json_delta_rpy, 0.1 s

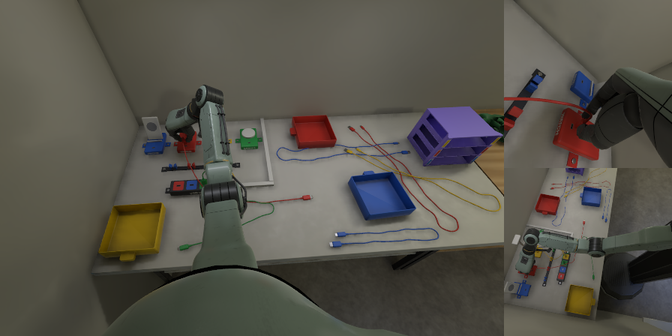R 821 38 65, 24 -1 -97, 38 92 8, 1, tips 20 41 148, 22 70 150, 8 54 76, -14 52 68. Base. Head -17 51. Camera 102 -22 720, 60 -18 -78, -29 -96 0

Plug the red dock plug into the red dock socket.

{"arm": {"position": {"x": -1.3, "y": 0.2, "z": 0.5}, "rotation": {"roll": 0.7, "pitch": -1.0, "yaw": 0.5}, "grip": 0.00}}
